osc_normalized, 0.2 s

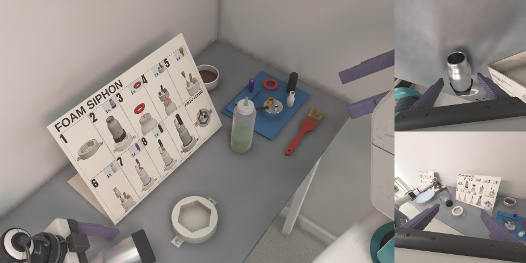R 320 -194 389, 52 68 -52, 62 -71 -32, 128. L 457 268 51, -13 -63 -77, 98 -20 0, 104. Base. Camera 77 333 909, 51 -37 -78, -60 -80 -1

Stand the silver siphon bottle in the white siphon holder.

[0.000, 0.000, 0.000, 0.000, 0.000, 0.000, -1.00, -0.011, -0.056, -0.072, 0.000, 0.000, 0.000, -0.62, 0.000, 0.000, 0.000]
